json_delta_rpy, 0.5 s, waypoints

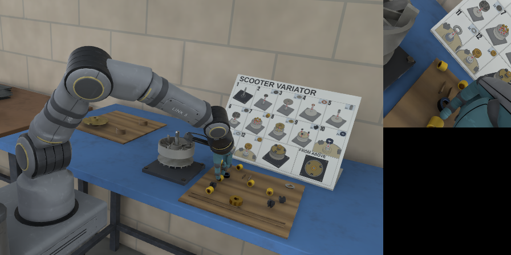R 380 -339 28, 0 0 -100, 100 -8 0, 9, tips 13 24 104, 13 55 104, 6 36 62. Base. Camera -437 -614 456, 86 40 -32, 45 -89 9

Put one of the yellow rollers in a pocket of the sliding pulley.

{"arm": {"position": {"x": -0.1, "y": 0.0, "z": -1.9}, "grip": 0.15, "thumb": {"thumb_x": 0.0, "thumb_y": -1.0, "thumb_z": 0.5}, "index": {"index_x": -0.5, "index_y": 1.2, "index_z": 1.0}, "middle": {"middle_x": -1.0, "middle_y": 0.0, "middle_z": 0.0}}, "base": {"forward": 0.1, "left": -0.2, "turn_left": 0.0}}
